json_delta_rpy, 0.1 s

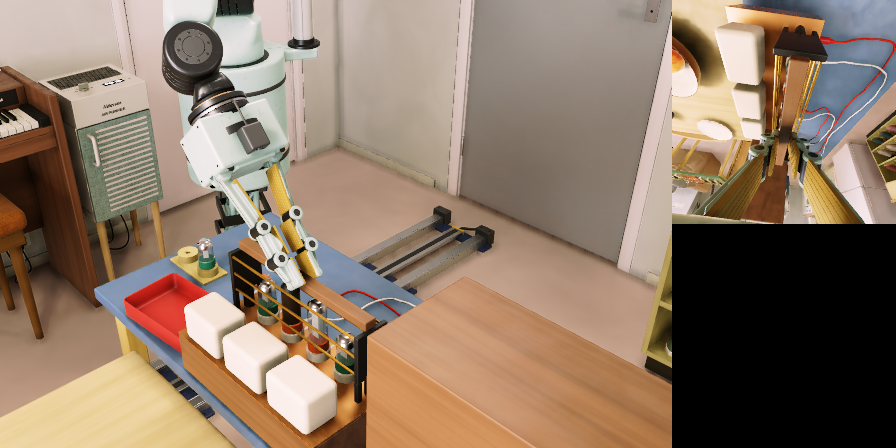R 1055 -91 217, 61 28 -75, -42 91 0, 19. Base. Camera 1890 -290 797, -82 25 -51, 30 95 -2

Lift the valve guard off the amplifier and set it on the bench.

{"arm": {"grip": 0.00}}
